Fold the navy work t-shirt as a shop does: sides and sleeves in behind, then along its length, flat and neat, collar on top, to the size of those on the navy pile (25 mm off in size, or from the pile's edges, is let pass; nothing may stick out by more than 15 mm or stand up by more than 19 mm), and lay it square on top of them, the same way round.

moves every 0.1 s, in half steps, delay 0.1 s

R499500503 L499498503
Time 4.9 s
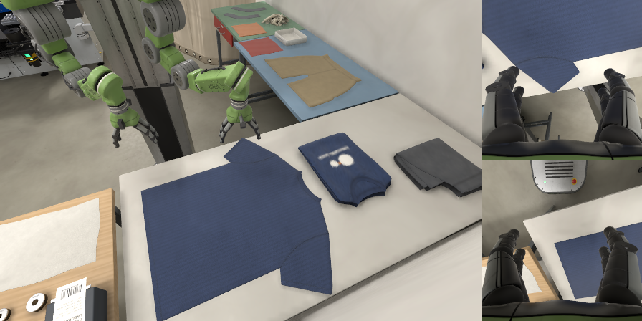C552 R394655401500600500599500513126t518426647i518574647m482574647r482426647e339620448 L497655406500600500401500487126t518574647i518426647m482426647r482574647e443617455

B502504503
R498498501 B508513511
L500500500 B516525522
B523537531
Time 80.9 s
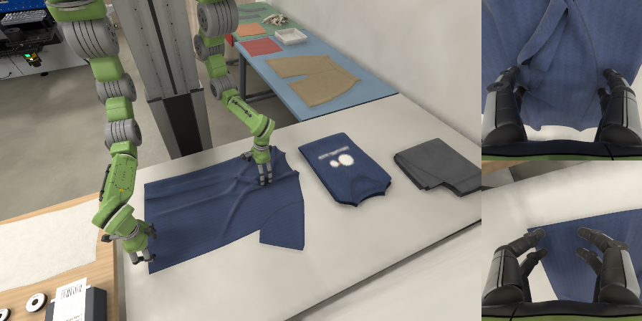C552 R418691308500600500481500598050t518467647i518532646m482533647r482467647e398629383 L518696395501600497464503593126t518572647i518428647m482428647r482572647e478635463

L505460490t500485504i500523505m500523505r500477505
L505458485t500501499i500497498m500497498r500503498
L508456477t500504498i500494498m500495498r500505498
L512456470t500500499i500499499m500499499r500501499
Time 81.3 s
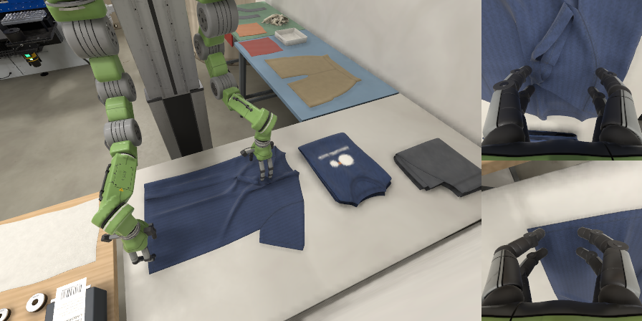C552 R417691308500600500481500598050t518467647i518532646m482533647r482467647e398629383 L519688391501600497464503593113t518566648i518437649m482438649r482562649e480633459

L513460463503500501500t500501499i500496498m500497498r500503498
L516462457t500501499i500496498m500496498r500504498
L517464450i500494497
L519466445t500500499i500498499m500497499r500503499
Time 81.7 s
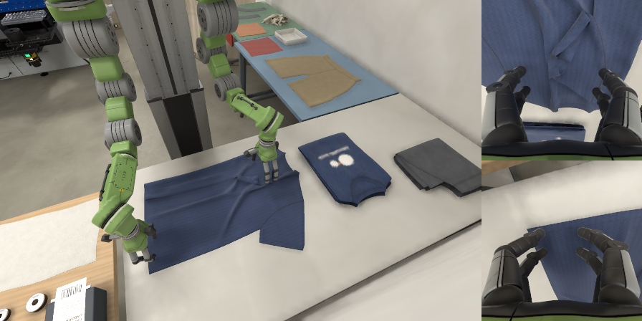C552 R417691308500600500481500598050t518467647i518532646m482533647r482467647e398629383 L522680382500600498464502593117t518567647i518434647m482435647r482565647e485629450

L522472440i500500499
L524474435500500500500t500498500i500502500m500501500r500498500
L525478432t500494500i500505501m500505501r500495501
L524482435t500498500i500502500m500502500r500499500
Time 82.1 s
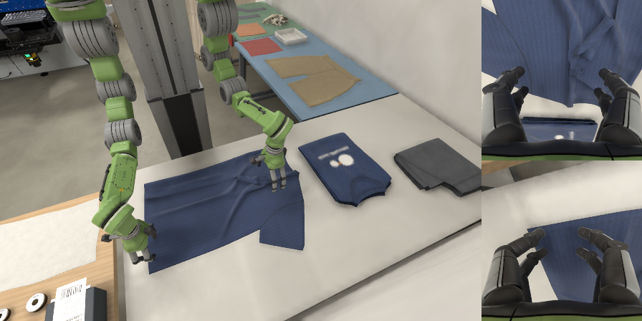C552 R417691308500600500481500598050t518467647i518532646m482533647r482467647e398629383 L527675368500600499464501593113t518564647i518435647m482435647r482564647e492624436

L523488437t500497501i500505501m500505501r500496501
L522490440t500494502i500512502m500511502r500489502
L519492445t500501500i500501500m500501500r500499500
L517492455t500495500i500508501m500508501r500492501
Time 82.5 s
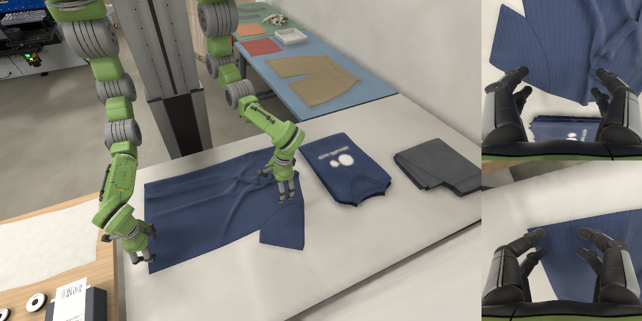C552 R417691308500600500481500598050t518467647i518532646m482533647r482467647e398629383 L532673355500600499464501593099t518559648i518444648m482443649r482557649e498620424

L510496475499502498500t500504498i500493498m500494498r500506498
hold
hold
L498498505i500497499
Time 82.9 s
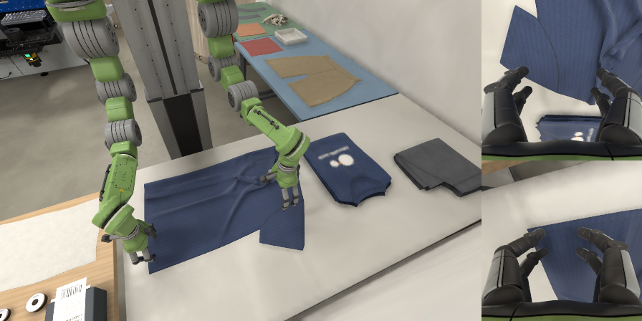C552 R417691308500600500481500598050t518467647i518532646m482533647r482467647e398629383 L533672351501600499465501594108t518563646i518438647m482438647r482562647e499618420

hold
hold
R497500503 L499500503 B501501500
R495498504 L495500504e499506498 B502502500
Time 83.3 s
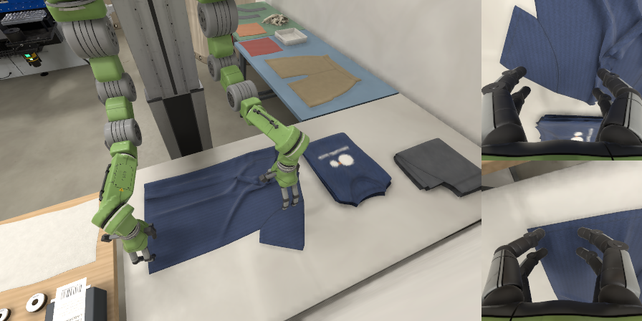C552 R417691308500600500481500598050t518467647i518532646m482533647r482467647e398629383 L533672351501600499465501594110t518563646i518437647m482437647r482563647e499618421

R491498505 L491500505e498506501 B503503500
R490498506 L488500509e495506504 B505504500
R487498510 L485498510e494504507 B506505499
R485498510 L484500513e492508507 B507506499
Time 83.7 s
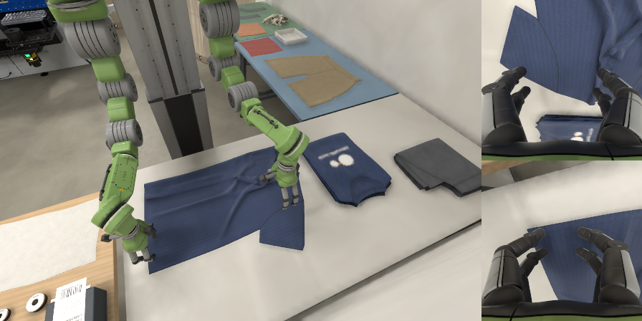C552 R417691308500600500481500598050t518467647i518532646m482533647r482467647e399630383 L533672351501600499465501594110t518563646i518437647m482437647r482563647e500620421

R481498512 L482498514501498502500e491506510 B508507499
R477498513e495502504 L478500515e490504513 B510508500
R476500516 L478498515 B511509500
R475500514 L476500516500500500500 B511510499
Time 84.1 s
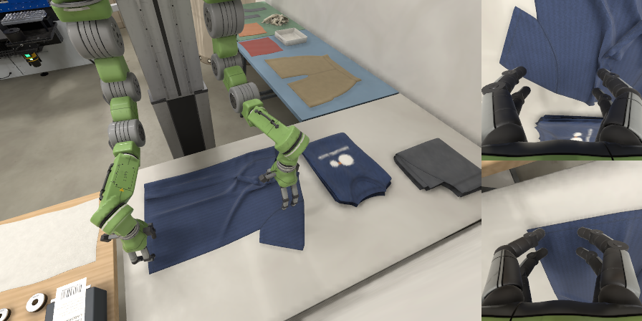C552 R417691308500600500482500598050t518467647i518532646m482533647r482467647e401631384 L533672351500600499464501593110t518563646i518437647m482437647r482563647e502621422

R474500516 L472500517 B511511499
R474498516 L471498518 B512511499
R473498519500498500500 L471498520 B513511499
R472498515 L472500517 B513511499
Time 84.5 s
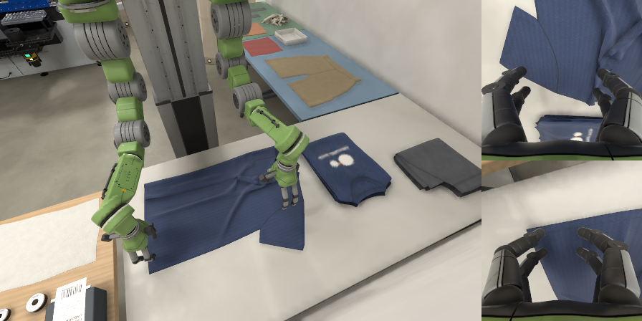C552 R417690308500600500482500598050t518467647i518532646m482533647r482467647e405632385 L533672352500600499464501593110t518563646i518437647m482437647r482563647e504622423

R472500515 L472500517 B513511499
R472500517 L471500518 B512511499
R472498515 L472498517 B512510499
R472498517 L472498517 B512510500
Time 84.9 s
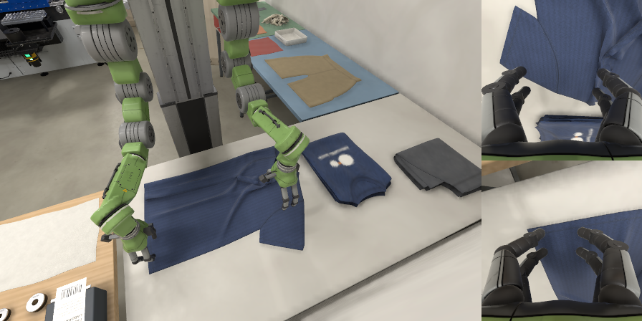C552 R417691308501600500481500598050t518467647i518532646m482533647r482467647e409633385 L533672351501600499465501594110t518563646i518437646m482437647r482563647e507623424

R474498516 L475498518 B512510500
R477498513 L476500516 B510509499
R479500512 L477500513 B509508499
R479500512 L479500512500498500500 B509508499
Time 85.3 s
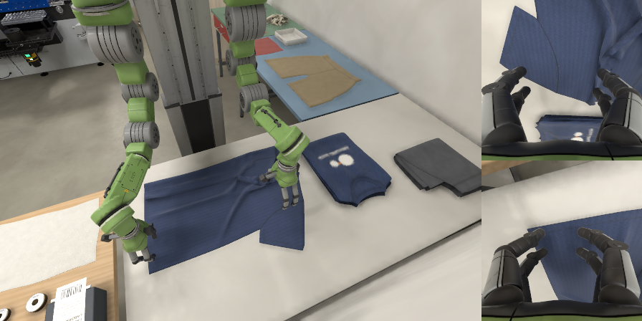C552 R417691308500600500482500598050t518467647i518532646m482533647r482467647e412633385 L533672351500600499465501594110t518563646i518437646m482437647r482563647e510623425

R483498511 L482498514 B508507500
R487498510 L485500510 B507506500
R488498507 L488500509 B505504500
R490498506 L491498505 B504503499
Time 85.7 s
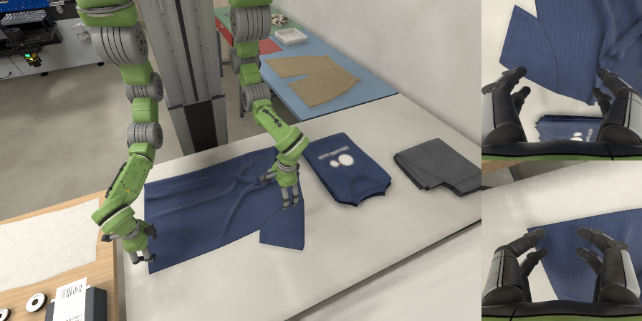C552 R418691308500600500482500598050t518467647i518532646m482533647r482467647e415634385 L533672351501600499464501593110t518563646i518437646m482437647r482563647e512624425

L493498505 B502502499
R497500503 L495498504
R499500503
hold
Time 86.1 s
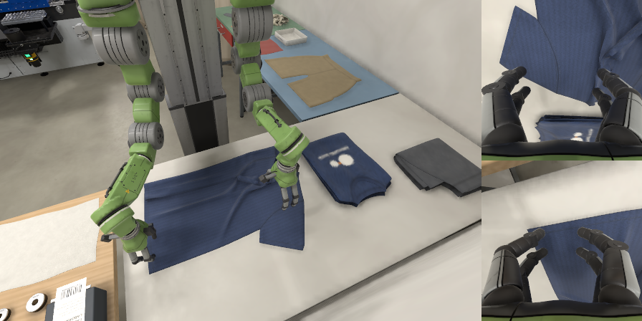C552 R417691308500600500482500598050t518467647i518532646m482533647r482467647e415634385 L533672351500600499464501593110t518563646i518437646m482437647r482563647e513624425

hold
hold
R502500499t500501500 L503500492t500496500i500503500m500503500r500497500
R502500499500498500500i500499500m500499500r500501500 L509502484t500492501i500508501m500508501r500492501
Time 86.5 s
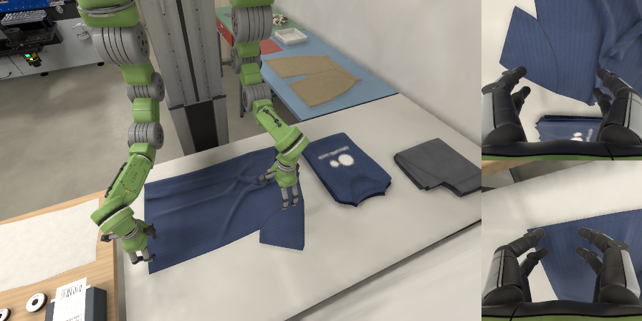C552 R417691308500600500482500598050t518467647i518532646m482533647r482467647e415634385 L533673351500600499464501593109t518562646i518438646m482438647r482562647e513623424

R503500497 L510504477t500496500i500502500m500502500r500498500
R502500495500498500500t500501500 L511504474t500497500i500505500m500505500r500496500
R504500494500496500500r500501500 L511504472r500497500
R505502496 L513506472i500504500m500504500
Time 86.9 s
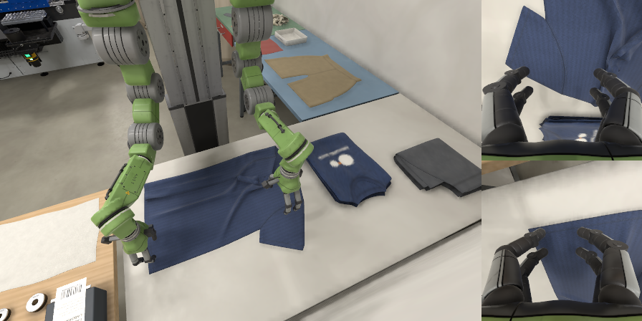C552 R418691307500600500480500598048t518468647i518532646m482532647r482468647e416633384 L536674345500600500464500593097t518557647i518444647m482444647r482557647e515623419

R505502496500496500500t500504499i500494499m500494499r500506499 L514508471t500498500i500504500m500504500r500496500
R505502496t500501500i500499500m500499500r500501500 L514508469t500497500i500505500m500505500r500496500
R504502494498496501500t500504499i500495499m500494499r500506499 L514510469t500496500i500505500
R504502494498496501500t500499500i500501500m500501500r500500501 L513512467t500494500i500505500m500505500r500496500
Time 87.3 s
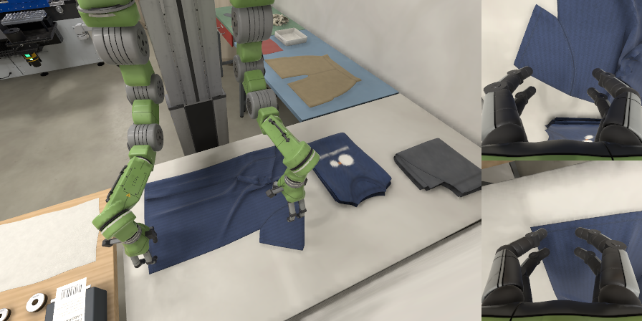C552 R419692305500600500477500597043t518470646i518529646m482529646r482471646e416633382 L538676338500600500464500593089t518554647i518448647m482448647r482553647e517622412

R506502493500496500500t500501500 L513512467t500497500i500505500m500505500r500496500
R506502493500496500500t500499501i500501501m500501501r500500501 L514512469t500495500i500505500m500505500r500494500
R505502492500494500500t500504500i500495500m500494500r500506499 L514516469t500492500i500505500m500505500r500496500
R506504493t500502500i500499500m500499500r500501499 L513518472500500500500t500490500i500505500m500505500r500494500
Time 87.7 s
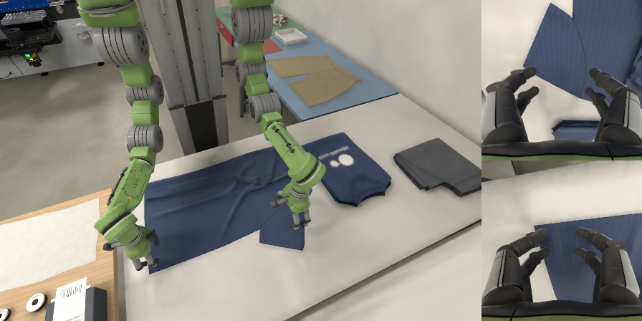C552 R420693303500600500474500597042t518471647i518529646m482528647r482472647e416633380 L541679331500600500464500593077t518547647i518454647m482454647r482548647e519621405

R506504493500496500500t500503499i500496499m500496499r500504498 L513518473t500492500i500505500m500505500
R505502492498494501500t500501500i500500501m500501500r500499500 L511518474t500493500i500505500m500505500r500493500
R505502492 L510518477t500496500i500505500m500505500r500495500
R504502494500496500500t500499501i500501501 L508520477t500496500i500505500m500505500r500493500
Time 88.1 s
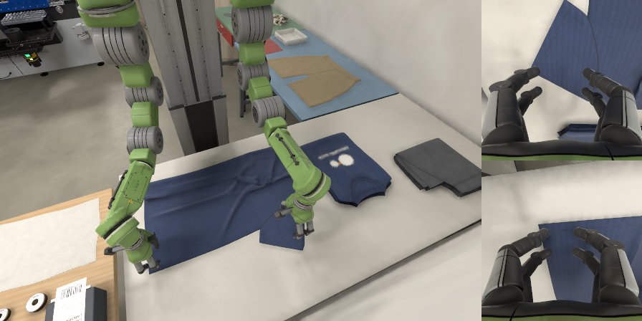C552 R421694301500600500471500596037t518474646i518527647m482526646r482474646e417633379 L544684325500600501464499593062t518538647i518459647m482459647r482541647e521620398

R504502494500496500500t500500501i500499500m500500501 L510520481t500495500i500505500m500505500
R506502493499494498500 L509522484i500505500m500505500r500493500
R507502495t500504499i500493498m500494499r500506499 L508522486t500495500i500505500m500505500
R504502494500496500500t500502500i500499500m500498500r500501501 L504520488t500495500i500505500m500505500r500495500
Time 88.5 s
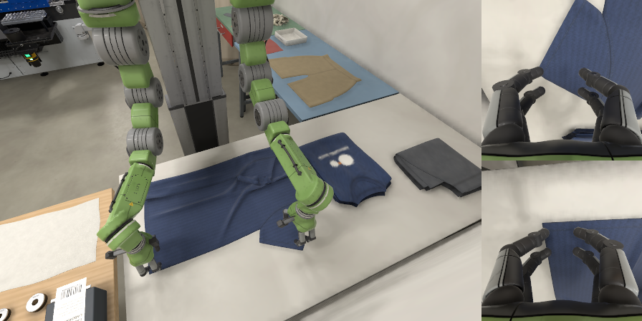C552 R422695299500600500467500595035t518474647i518525647m482526647r482474646e417633377 L546689320500600500464500593052t518533647i518465647m482465647r482535647e523619394

R504502494r500501500 L505518490t500495500i500505500m500505500r500495500
R505502496500496500500i500502500 L503518490t500495500i500505500m500505500r500494500
R503502497 L504518494t500496500i500505500m500505500r500494500
R503500497498498501500t500501500i500499500 L502516495t500496500i500505500m500505500r500494500
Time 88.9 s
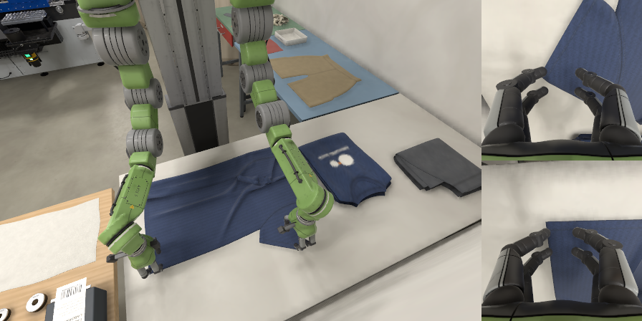C552 R423696298500600500465500594033t518475647i518525646m482524647r482476646e418632375 L546693318500600500464500593040t518527647i518470647m482470647r482529647e524619391

R503500497498498501500 L502514495i500505500m500505500r500495500
R502500499500498500500 L503514497t500495499i500507498m500507498r500492498
R502498499 Lt500490497i500515496m500515496r500485495
Lt500501500i500501500m500501500r500500499
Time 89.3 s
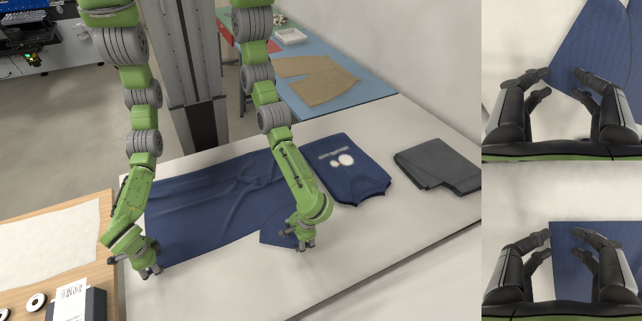C552 R424696297500600500464500593032t518476647i518524647m482524647r482476646e418632374 L547696317500600500464500593026t518521646i518479645m482479645r482520645e524619389

L499498503t500503501r500504501
hold
hold
hold
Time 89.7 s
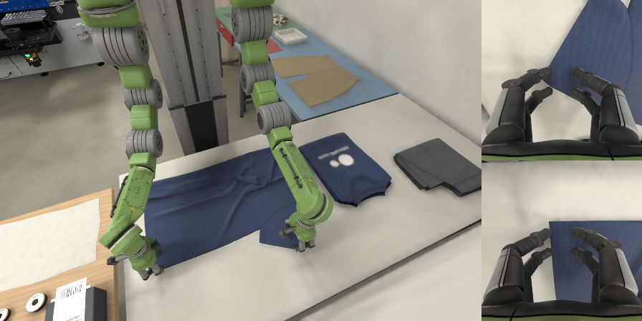C552 R424696297500600500464500593031t518476647i518524647m482524647r482476646e418632374 L547696317500600500464500593031t518523646i518477646m482476646r482523646e524619390

R499502503 L501502502
R499506503 L501506504
R499510503 L501508504
R501510502 L501508504
R501510502 L501508504
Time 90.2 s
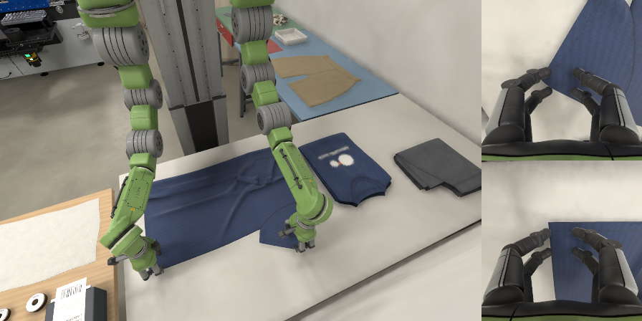C552 R424697297500600500464500593031t518476647i518524647m482524647r482476646e418632374 L547697317500600500464500593031t518523646i518476646m482476646r482523646e525619389

R501506502 L501508504501498502500
R499504503
R499500503 L501500502500500500500
hold
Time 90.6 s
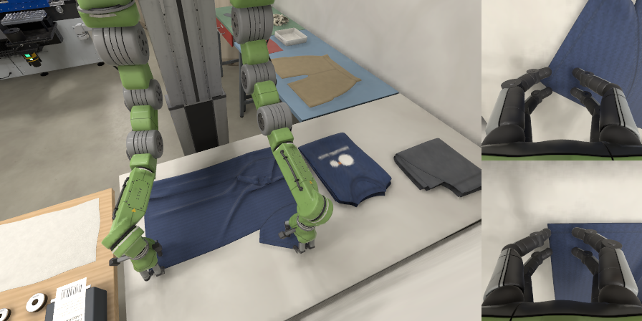C552 R424699297500600500464500593031t518476647i518524647m482524647r482476646e418633374 L547699317499600500463499593031t518523646i518476646m482476646r482523646e525619389

hold
hold
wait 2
R501500502 L500502504
R501502502 L500504504
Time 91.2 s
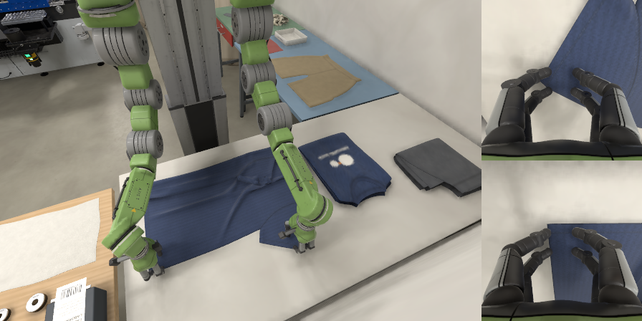C552 R424699297500600500464500593031t518476647i518524647m482524647r482476646e418633374 L547699317500600500464500593031t518523646i518476646m482476646r482523646e525619389

L499506503
R501500502 L501506502
R499500503 L499506503
R499502503 L499506503
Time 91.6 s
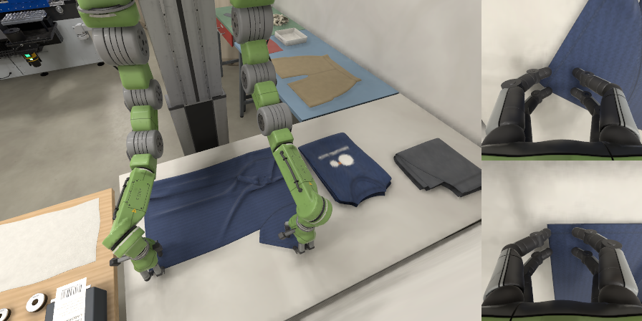C552 R424700297500600500464500593031t518476647i518524647m482524647r482476646e418633374 L547701317500600500464500593031t518523646i518477646m482476646r482523646e525619388

L500506504
R501500502 Li500499501
R503502501 Lt500501500r500501501
Rt500502500i500498500m500498500r500501500 Lt500498500i500502500m500503500r500498500
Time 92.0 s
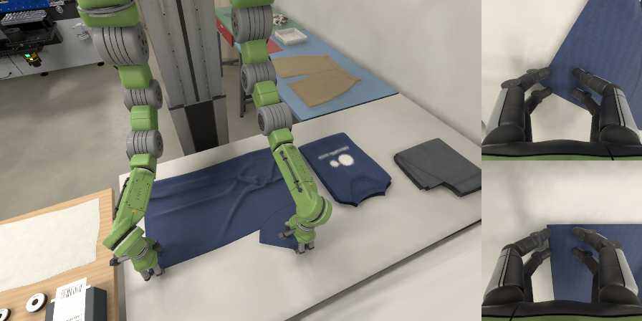C552 R423700297500600500464500593031t518476647i518524647m482524647r482476646e418633374 L547701317500600500464500593031t518524646i518477646m482476646r482524646e525619388

R501502502t500506498i500493498m500493498r500506498 L500506504t500492498i500510497m500511497r500489497
R501504502t500509497i500488496m500487496r500512497 Lt500487496i500518494m500519494r500482494
Rt500510497i500487496m500486496r500513496 Lt500487496i500518494m500518494r500481494
Rt500505499i500493499m500493499r500507499 Lt500493499i500509498m500509498r500491498
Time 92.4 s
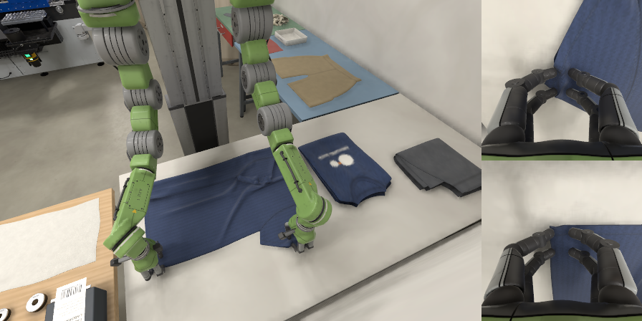C552 R424701297500600500464500593014t518485644i518514644m482514644r482485644e418633374 L547701317500600500464499593005t518512643i518491642m482492642r482509642e525619388

R499500503i500499501m500499501r500501501 L499502503t500499501i500500501m500500501r500500501
R499502503t500499501r500498502 L499502503t500501502i500496503m500499502r500502502
Rt500499501i500502501m500502501 Lt500502502i500496503m500498502r500503502
R501502502500498500500t500499501i500503501m500503501r500498501 L499504503t500503502i500496503m500497502r500503502
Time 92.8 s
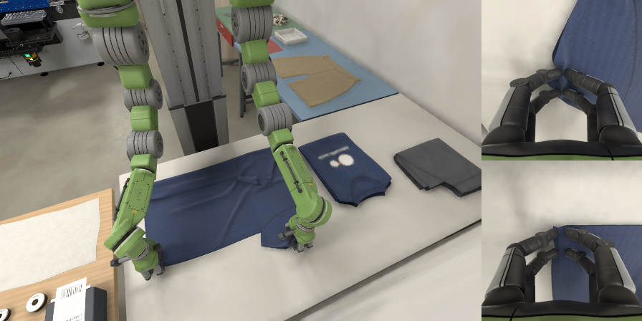C552 R424701297500600500464500593011t518486645i518512644m482512644r482486645e418633374 L547701317500600500464500593003t518510644i518491643m482491644r482510643e525619388

R501504502i500503502m500503502r500498501 Lr500503502
R501506502t500499501i500503502m500503502r500497501 Li500497502m500497502
Ri500503502m500503502 Li500496502r500503502
Lm500497502
Lm500497501
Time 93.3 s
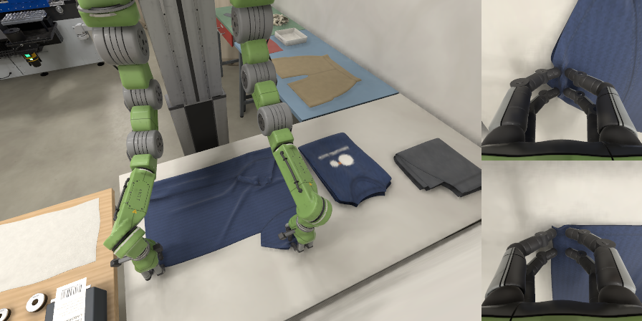C552 R424701297500600500463500593013t518485646i518513645m482513645r482484645e418633374 L547701317500600500464500593007t518512645i518489645m482489645r482511645e525619388

Rm500503501 Lt500503501i500496501m500496501r500503501
R500506504t500498500i500504501m500505501r500498501 Lt500505501i500494501m500494501r500506501
Rt500496500i500506501m500506501r500497501 L500506504t500507502i500492502m500492502r500508502
Rt500496501m500506502 Lt500507502i500492502r500508502
Ri500507502m500506502r500496501 L498504505t500506502i500492502m500493502r500508502
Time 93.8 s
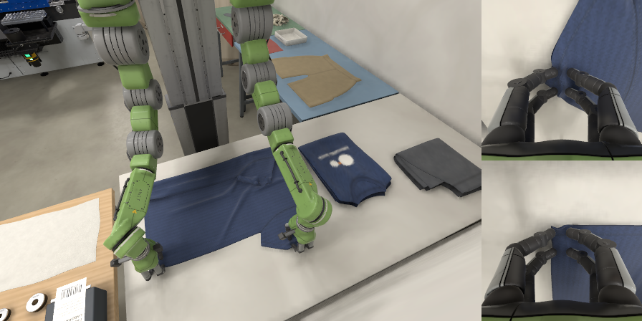C552 R424701297500600500463500593018t518482646i518516645m482516645r482483646e418633374 L547701316500600500464500593016t518516646i518485645m482484646r482516646e525619388

Ri500506502m500506502r500496501 L498506505t500506501m500493501
Rt500499500i500506502m500507502r500496501 Li500494501m500494501r500506501
R500506504i500506502m500507502r500496501 Li500495501m500495500r500505501
Rt500502499i500501501m500500501r500501500 Lt500498500i500502500m500503500r500498500
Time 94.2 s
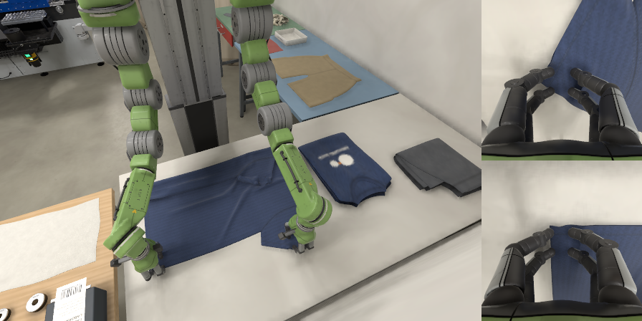C552 R424701297500600500463500593022t518480647i518518646m482518646r482480646e418633374 L547701317500600500464500593025t518521646i518480646m482480646r482520646e525619388

Rt500506498i500494499m500494499r500507498 Lt500491498i500511497m500512497r500489497
Rt500511497i500488496m500487496r500514496 Lt500484495i500521492m500523492r500479492
Rt500512496i500484494m500484494r500517494 L500504504t500482493i500525489m500526488r500475489
Rt500514495i500481492m500481492r500519492 Lt500487495i500519492m500519491
Rt500508497i500488496m500488495r500512495 L499502503t500493498i500509497m500512495r500488496
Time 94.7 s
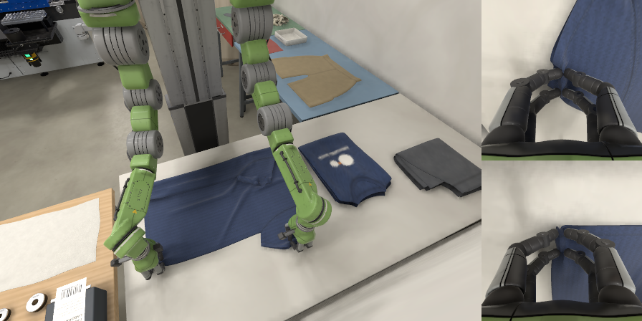C552 R424701297500600500463500593000t518491643i518507642m482508643r482491643e418633374 L547701317500600500464499593000t518509643i518494642m482492643r482508643e525619388

Rt500504499i500495499m500493498r500507498 Lt500497499i500504499m500507498r500493498
R499502503t500501500i500498500m500497500r500503500 L500504504t500499500i500501500m500504499r500496500
Rt500500501i500501501m500499501r500501501 Lt500500501i500499501m500502500r500499500
Rt500499501i500502502m500501501r500500501 Lt500501501i500498502m500500501r500500501
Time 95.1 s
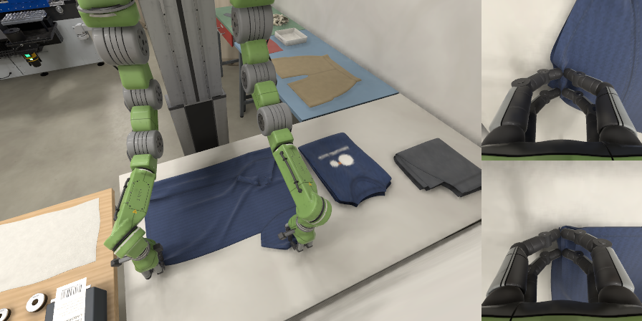C552 R424701297500600500463500593000t518491644i518507643m482508644r482491644e418633374 L547701317500600500464500593001t518510644i518493643m482491644r482508644e525619388

Ri500502502m500501501r500500501 L499506503t500500501i500499501m500502500r500499500
R499506503t500498501i500504502m500503502r500498501
Rt500499501i500502502m500502502r500500501 Lt500495499i500507498m500508497r500492497
Rt500506498i500493498m500492498r500509497 Lt500489495i500516493m500517492r500483492
R500506504t500513495i500484493m500484493r500518492 L500506504t500486494i500520490m500521489r500479490
Rt500513494i500483492m500482492r500519491 Lt500487494i500518491m500520490r500480491
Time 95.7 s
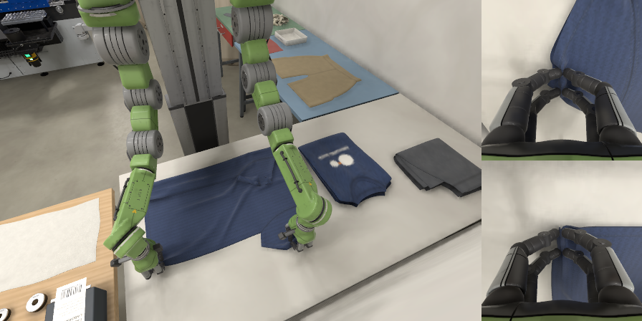C552 R424701297500600500463500593000t518491645i518507644m482508644r482492645e418633374 L547701317500600500464500593000t518509644i518493644m482492644r482508644e525619388

R499504503t500520489i500474484m500473484r500528483 Lt500480489i500528483m500530482r500471483
Rt500524485i500468478m500467478r500534477 Lt500477486i500532479m500534478r500467478
Rt500525485i500468478 Lm500534477
Rr500534477
Rm500467478 Lt500477486
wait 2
R501502502 L499502503
R500498500 L501498502
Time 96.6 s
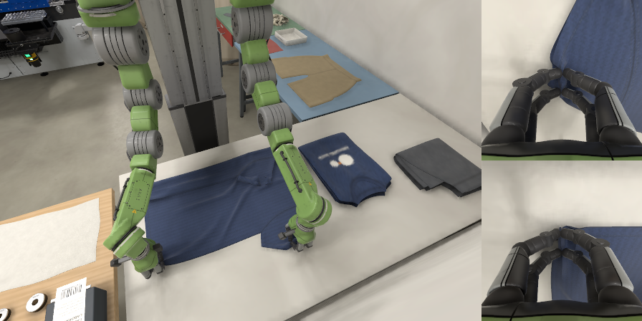C552 R424701297500600500463500593000t518492645i518505644m482507644r482492644e418633374 L547701317500600500464500593000t518508644i518493644m482492644r482507644e525619388

R501496497 L502494499
R501492497r500534477 L504490499
R500490496 L503486497r500467478
R500490494498502501500i500469479 L504486494
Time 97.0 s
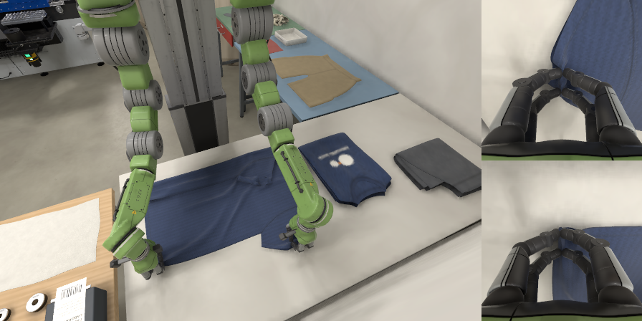C552 R424700296500600500463500593000t518492645i518505643m482507644r482492645e418633373 L548700316500600500464499593000t518508644i518493644m482492644r482507644e526618388

R502492493m500466477 L506488493
R503492490 L506492493
R503494490 L506494493
R503496490t500526484r500534477 L505494492
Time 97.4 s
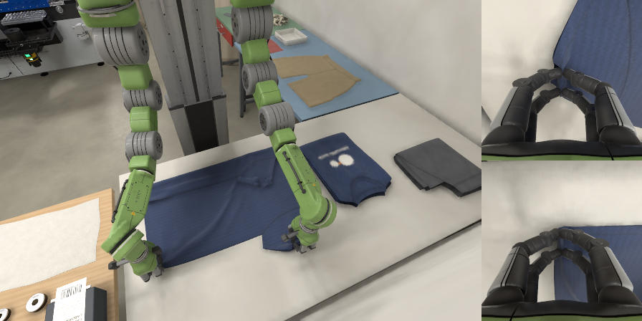C552 R424699294500600500464500593000t519491646i518504643m482506644r482493644e418632371 L549698314500600500464499593000t518508644i518493644m482492644r482507644e527616385

R503496490 L506496493
R500498496 L503498497
L502498499
hold
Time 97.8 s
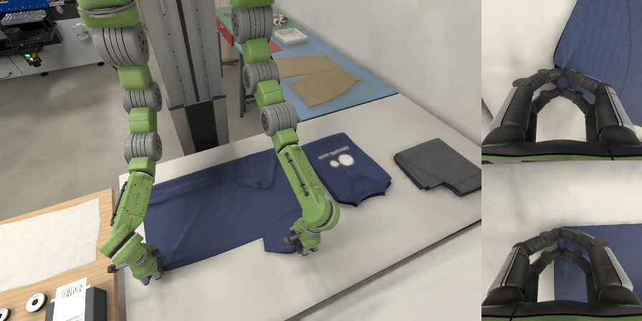C552 R424698292500600500464500593000t519492645i518503642m482506644r482493644e418631370 L550698312500600501464499593000t518508644i518493644m482492644r482507644e527614383

L501496502
hold
hold
hold
R500494504 L497488510
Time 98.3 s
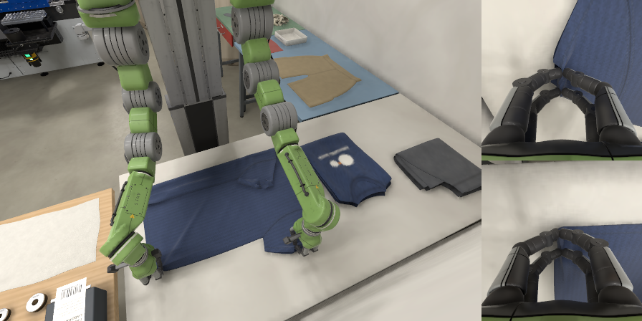C552 R424698292500600500464500593000t519492646i518503642m482506644r482493644e418631370 L550698312500600500464499593000t518508644i518493644m482492644r482507644e527614383

R498490507 L494478517
R496486512 L490472525
R495486515 L489468528
R495484515 L488466530500500500500
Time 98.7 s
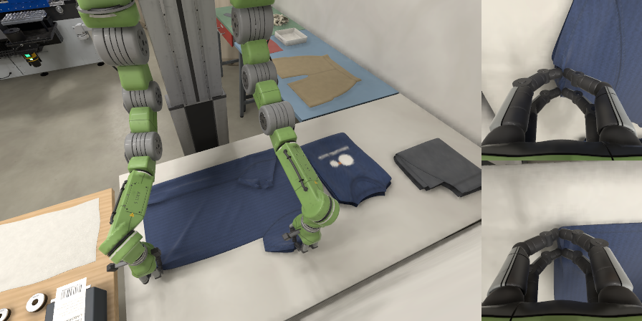C552 R424696294500600500464500593000t519492645i518503642m482506644r482493645e418631372 L549693315500600500464500593000t518508644i518493644m482492644r482507644e525617389

R495486515 L489464532
R495484515 L486464536
R494484517502500499500 L487462537
R492482518 L486464540
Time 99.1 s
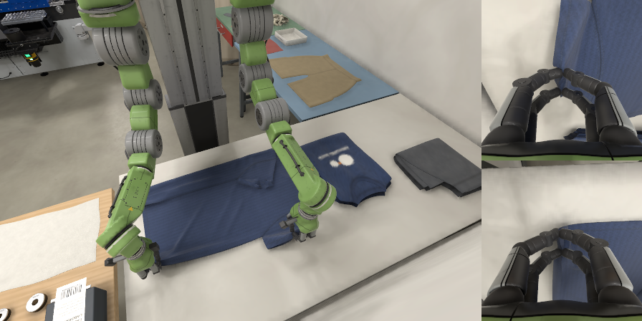C552 R423693296500600499464500593000t519492645i518503642m482506644r482493645e417631374 L546686322500600499464501593000t518508644i518493644m482492644r482507644e522619397

R493484520 L484464543
R493484520 L481466546
R492484523 L482466548
R492486524 L481468550
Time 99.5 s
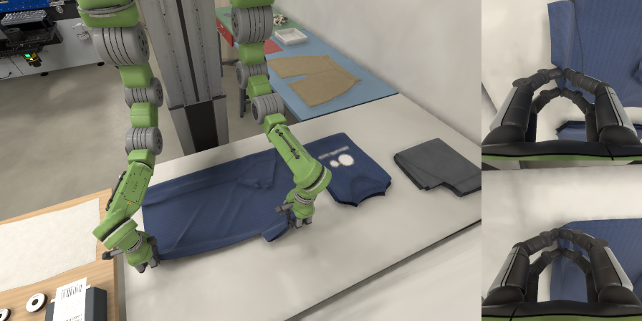C552 R421690300500600500464500593000t519492646i518503642m482506644r482493645e417632378 L543678331500600499464501593000t518508644i518493644m482492644r482507644e519620406

R492486523 L481472550
R492488523 L481476550i500532479
R491488521 L481478550502500499500
R492492523 L481480550e487506539
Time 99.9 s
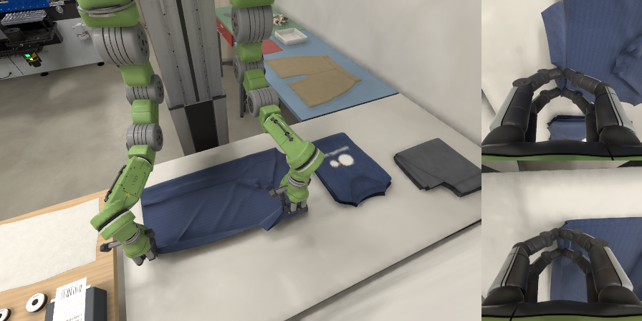C552 R420687305500600500464500593000t519492645i518503642m482506644r482493645e416632382 L539672341500600499464501593000t518508644i518493644m482492644r482507644e516619416

R493492522 L482484548
R493494522 L483488545
R493494520 L483488543
R492494518 L484490541
